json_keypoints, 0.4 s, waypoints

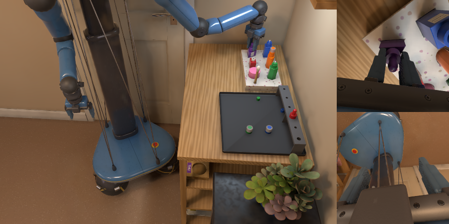R 148 -225 807, -14 2 -99, -35 -94 3, 94. L 160 746 912, 0 0 -100, 96 27 0, 27. Base. Camera 1224 -178 1821, -65 25 -72, 40 92 -5
{"right": {"points": [164.1, -227.4, 925.8, 167.3, -171.5, 805.3, 127.7, -278.4, 808.6]}, "left": {"points": [159.7, 745.7, 1031.9, 182.2, 751.9, 911.8, 137.0, 739.1, 911.9]}, "base": [0.0, 0.0, 0.000]}

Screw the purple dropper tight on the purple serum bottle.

{"right": {"points": [164.1, -227.3, 925.9, 167.3, -171.4, 805.4, 127.7, -278.2, 808.7]}, "left": {"points": [159.8, 745.8, 1030.7, 190.6, 748.1, 910.6, 128.7, 743.1, 910.7]}, "base": [-0.2, 0.1, 0.000]}
